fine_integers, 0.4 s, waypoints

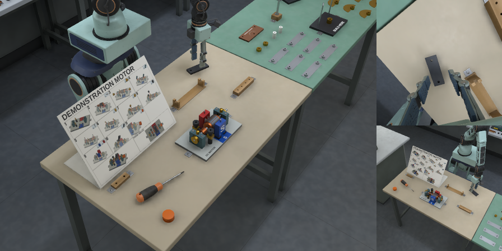R 284 257 65, 0 -1 -100, 94 -33 0, 53. Base. Camera 1270 -1074 1301, -44 56 -71, 79 62 0
28436,25660,6544,25569,18105,-60,5349,0,0,0

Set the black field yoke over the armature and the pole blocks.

27745,26270,4952,25439,18406,-48,5350,-6,10,0
